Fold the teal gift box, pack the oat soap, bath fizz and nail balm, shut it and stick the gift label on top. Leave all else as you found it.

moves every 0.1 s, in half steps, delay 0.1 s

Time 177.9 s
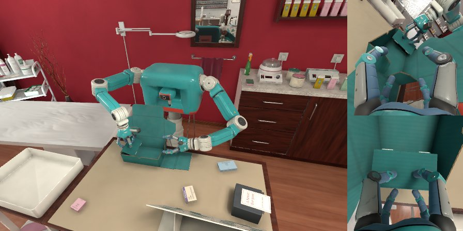C533 R424676449501600500420501440050t500468623i532500623m500532623r469500623e380610506 L484670439405522521479402504082t500554623i553500623m500459625r446500623e590665474

Lm500517497
Ri500500501 Lm500517495
Lm500516494
Lm500516493
Lm500515492
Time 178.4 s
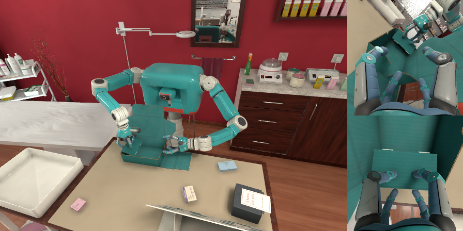C533 R424676449501600500420501440050t500468623i532500624m500532623r469500623e380610506 L484670438405522521479402504055t500554623i553500623m500486617r446500623e590665474

Lm500514491
Lm500513490
Lm500512489
Ri500500499 L496498502m500511489
L480500504m500510488e490500493
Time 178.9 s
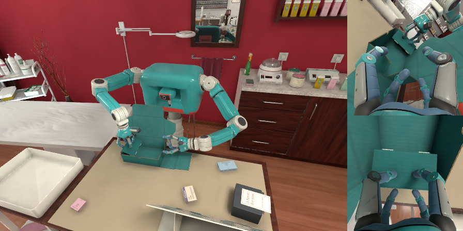C533 R424676449501600500420501440050t500468623i532500623m500532623r469500623e380610506 L483671439405522521479402504034t500554623i553500623m500507601r446500623e590665474

L466504507m500509488e480502489
L462508509m500508487e476506491
L466512507500498500500m500507487e477510495
L479520505m500504489e485514502
L493524505m500502492e490514507
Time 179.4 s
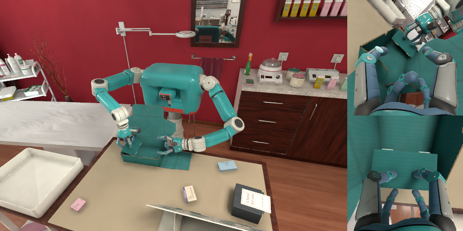C533 R424676449501600500420501440050t500468623i532500623m500531623r469500623e380610506 L475674440404521520479402504024t500554623i553500623m500517584r446500623e585667472

L500526503m500500495e495514509
L501522501e496510507
R501494501 L500520503e496510507
R500492500 L503524503e496510507
L503524503501500499500e499510507
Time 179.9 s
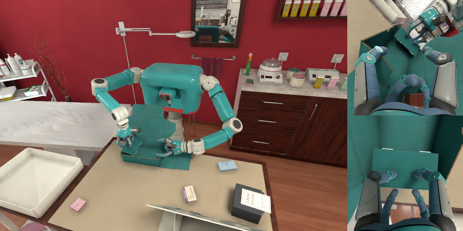C533 R424676449501600500420501440050t500468623i532500623m500532623r469500623e380610506 L475677440404520520480402505024t500554623i554500623m500517579r446500623e584669473

hold
hold
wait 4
R500498497
hold
hold
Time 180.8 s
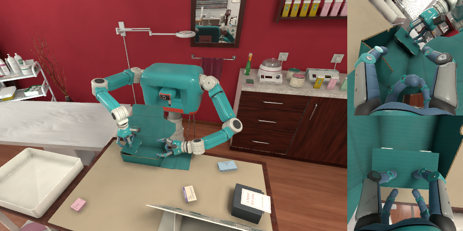C533 R424675449501600500420501440050t500468623i532500623m500532623r469500623e380610506 L475678440404520520480402504024t500554623i554500623m500517579r446500623e584669473

Li499500500r501500500
Li482500500r518500500
hold
hold
Li492500499
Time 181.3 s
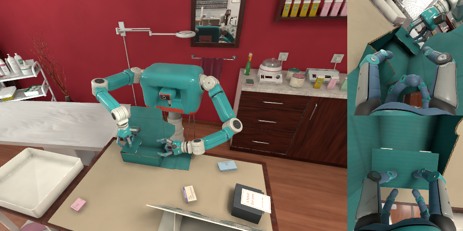C533 R424675449501600500420501440050t500468623i532500623m500532623r469500623e380610506 L475678440404520520480402504024t500554623i537500623m500517579r463500623e584669474

Li493500499
L501518501i492500498
hold
hold
Rm500500501
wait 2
R500498503498504490500t500492500i508500500m500509500r492500500
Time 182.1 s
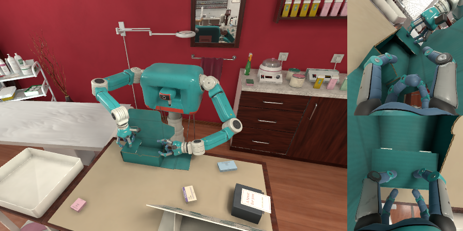C533 R424675449501600500420501440050t500468623i532500623m500532624r469500623e380610506 L475678439404520520480402504024t500554623i530500621m500517579r465500623e584669474

R500500503496508478500m500511499
R499500504496510472500m500511499
R499500504495508470500m500503499
R503500503496506472500m500499500
R507502501496504475500
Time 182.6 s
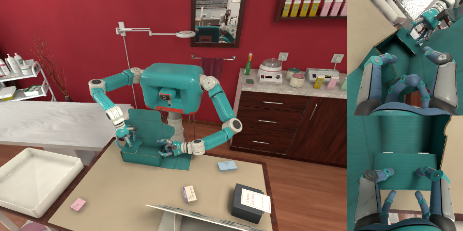C533 R424676450522597496418516445068t500460623i539500623m500542623r461500623e372615512 L475678439404520520480402504024t500554623i530500621m500517579r464500623e583669474

R510506498497502486500
R513508498
R514512497503500514500m500499500
R510516498507500528500
R510518498508500535500m500498500
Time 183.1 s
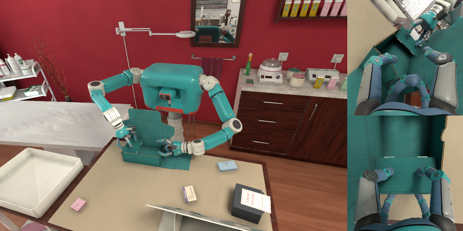C533 R427678450524597495418518446067t500460623i539500623m500541623r459500623e374615510 L475678439404520520480402504024t500554623i530500621m500517579r464500623e583669474

R507520498507500537500
R504528498505500527500i500500501
R500536500502500515500r502500501
R492536503r503500501
R483528503500500503500m500498500
